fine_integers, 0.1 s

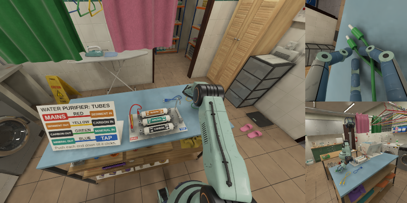R 521 -381 17, -27 -73 -63, 21 60 -77, 18, tips 0 -17 147, 16 5 146, -15 7 147. Base. Head -12 46. Camera 50 195 686, 68 -14 -72, -20 -98 0
52064,-38110,1747,-4700,-26637,12611,1760,0,-1717,14680,1565,522,14604,-1537,663,14652,0,0,0,-2014,7998

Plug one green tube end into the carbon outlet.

52030,-38269,1415,-4710,-26638,12644,985,0,-1228,14680,1065,632,14703,-1044,583,14655,2,1,0,-2011,7998
